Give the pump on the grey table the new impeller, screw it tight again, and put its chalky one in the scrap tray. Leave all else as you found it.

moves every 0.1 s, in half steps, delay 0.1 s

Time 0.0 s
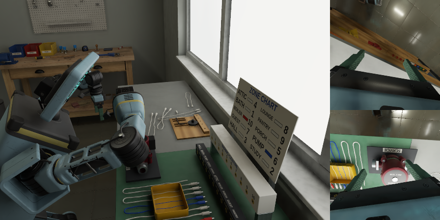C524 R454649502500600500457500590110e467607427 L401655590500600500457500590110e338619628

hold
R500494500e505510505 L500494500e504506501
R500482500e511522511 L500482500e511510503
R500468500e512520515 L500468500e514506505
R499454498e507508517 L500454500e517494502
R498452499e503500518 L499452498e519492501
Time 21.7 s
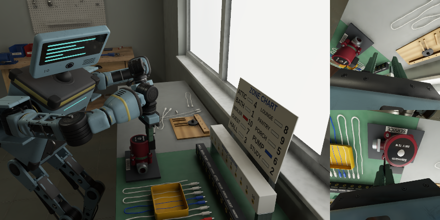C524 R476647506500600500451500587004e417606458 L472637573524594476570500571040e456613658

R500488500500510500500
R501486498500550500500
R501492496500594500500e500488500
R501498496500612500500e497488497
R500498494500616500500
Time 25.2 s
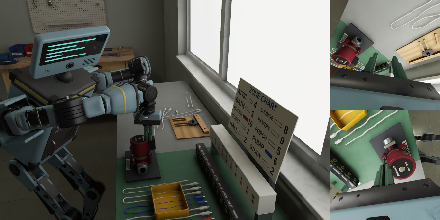C524 R475647506500600500400500505004e414591459 L472637573524594476570500571040e456613658

R495500497502384499500
R497502495502384499500e497508490
R497502495500384500500
R498502494500384500500
R498502494500384500500
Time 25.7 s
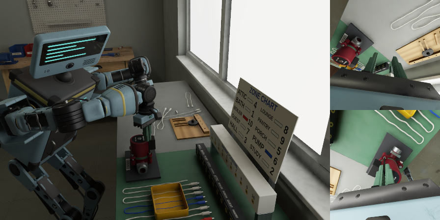C524 R474647506500600500449500414004e414594457 L472637573524594476570500571040e456613658

R500502494500384500500
R502502493499384498500
R502500493500384500500
R505500495500386500500
R505502495500388500500e500502500
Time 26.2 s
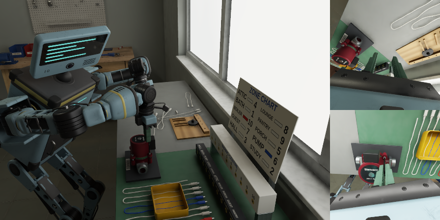C524 R474647504499600500553501415004e414598455 L472637573524594476570500571040e456613658

R505502497499388498500
R505502497499390498500
R506502498500390500500
R506502498500388500500
R506502500500386500500
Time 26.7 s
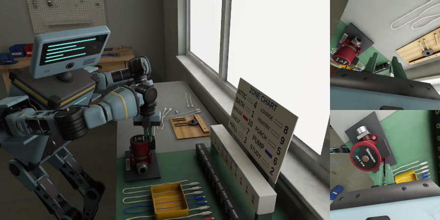C524 R475647504500600500600500504004e415600455 L472637573524594476570500571040e456613658

R505502503500386500500
R505502503500384500500
R503502503500384500500
R503502503500384500500
R502502506500384500500
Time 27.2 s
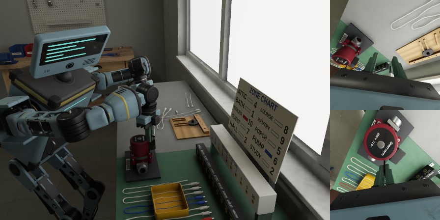C524 R476647505500600500543500590004e416602457 L472637573524594476570500571040e456613658

R500502506500382500500e503500505
R499502504500384500500
R499496502500418500500
R500488500500466500500
R499484498500528500500
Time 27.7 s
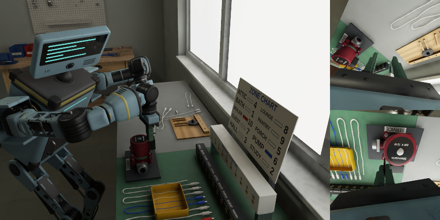C524 R476647506500600500454500589004e417603458 L473637573524594476570500571040e456613658

R501490498500582500500
R501498496500610500500
R500500494498616501500
R498500494498616501500e498490499
R497500497500616500500
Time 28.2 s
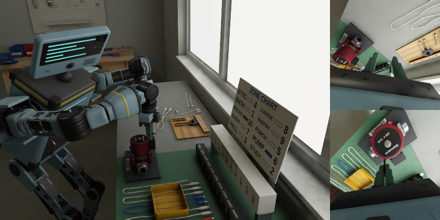C524 R476645504500600500535500593004e416601457 L472637573524594476570500571040e456613658

R497500497500618500500
R497500497500616500500
R497500497499614498500e494488493
R495500497499614498500
R494500500500612500500
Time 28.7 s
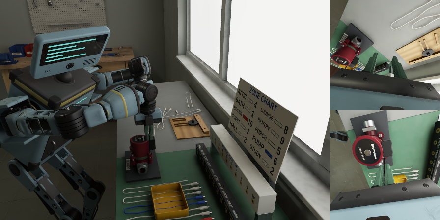C524 R475645504500600500599500511004e415599456 L472638573524594476570500571040e456613658

R494500502500610500500
R494500502500612500500
R495500503500612500500
R497500505500612500500e496484501
R497500505500614500500
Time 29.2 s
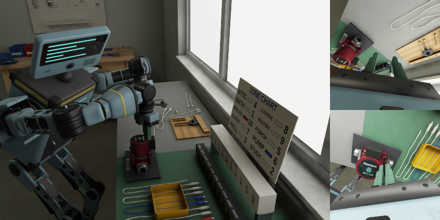C524 R474645504500600500558500419004e414597455 L472637573524594476570500571040e456613658

R497500505500616500500
R500502506501616502500
R502500506501618502500
R502500506498618501500
R503498505498616501500e499480511
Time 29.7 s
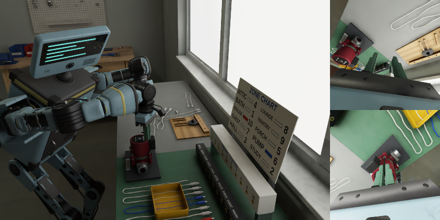C524 R474645505500600501454500411004e414594456 L472637573524594476570500571040e456613658

R503500505500616500500
R505500503500618500500
R504500501500618500500
R504500501500594500500
R502502501500548500500
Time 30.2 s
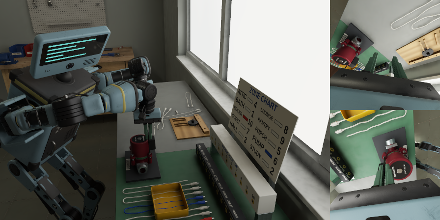C524 R475646506500600500400500499004e414590458 L472637573524594476570500571040e456613658

R501506502500514500500
R500510500
R500510500
hold
R500502500500500500500
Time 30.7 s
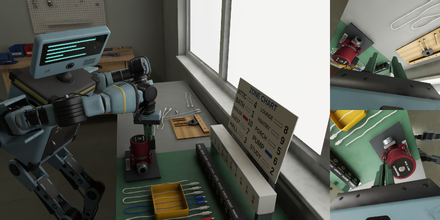C524 R475647506500600500401500512004e414590459 L472637573524594476570500571040e456613658

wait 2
R498500499500452500500
R496502499500402500500
R495502497500386500500
R497502495500384500500e498506492
R497502495500382500500
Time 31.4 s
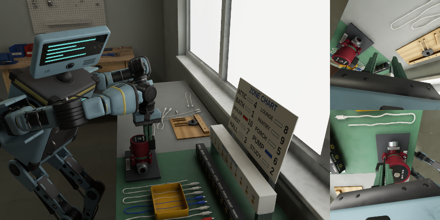C524 R474647506500600500410500456004e414592458 L472637573524594476570500571040e456613658

R498502494500382500500
R500502492500382500500
R500502492500384500500
R502502493500384500500
R502502493500384500500
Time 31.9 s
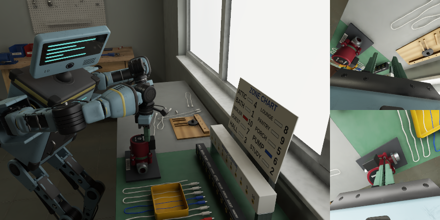C524 R474647505500600500500500400004e414595456 L472637573524594476570500571040e456613658

R505502495499386498500
R505502495499388498500
R505502497500390500500e503504503
R505502497500390500500
R506502498500388500500
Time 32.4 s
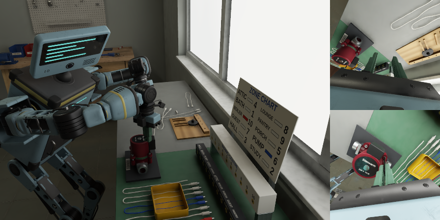C524 R474647504500600500588501452004e414598455 L472637573524594476570500571040e456613658

R506502498500388500500
R506502500500386500500
R506502500500386500500
R505502503500384500500
R503502503499384498500e503502503
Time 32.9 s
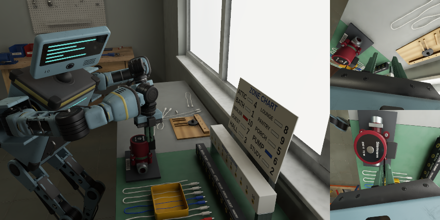C524 R476647504499600500584500554004e416601456 L472637573524594476570500571040e456613658

R503502503499384498500
R501502504500382500500
R502502506500382500500
R499502504500384500500
R499496504500420500500
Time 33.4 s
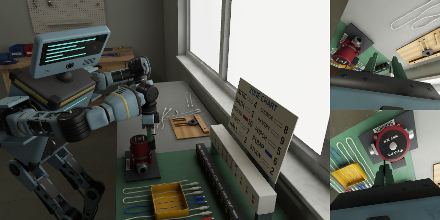C524 R476647505500600500489500599004e416603457 L472637573524594476570500571040e456613658

R501490502500468500500
R499486498500528500500
R501490496498582501500
R501496496498610501500e498486499
R501500496500616500500
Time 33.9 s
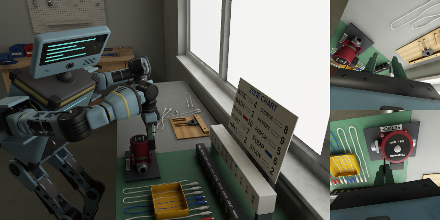C524 R476645505500600500482500598004e416602458 L472637573524594476570500571040e456613658

R498500494500616500500
R497504495500616500500
R497500497500616500500
R497500497500616500500e495488495
R497500497498616501500
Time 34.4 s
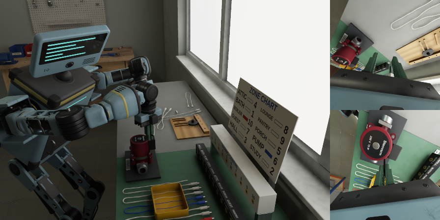C524 R476645504500600500580500561004e416600456 L472637573524594476570500571040e456612658

R495498497498614501500
R494498500499610498500
R494500502499610498500
R494500502500610500500
R497500503500612500500e499486502
